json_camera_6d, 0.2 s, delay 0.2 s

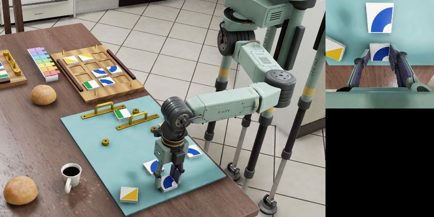R 12 210 1342, -11 80 58, 84 -24 48, 49. Base. Camera 986, 11 -80 -59
{"arm": {"position": [0.012, 0.210, 1.342], "rotation": [-0.525, -0.544, 0.654, 0.845, -0.238, 0.480], "gripper": 0.049}, "base": [0.000, 0.000, 0.000]}

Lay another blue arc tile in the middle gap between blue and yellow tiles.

{"arm": {"position": [0.012, 0.207, 1.340], "rotation": [-0.525, -0.545, 0.653, 0.844, -0.231, 0.485], "gripper": 0.043}, "base": [0.000, 0.000, 0.000]}
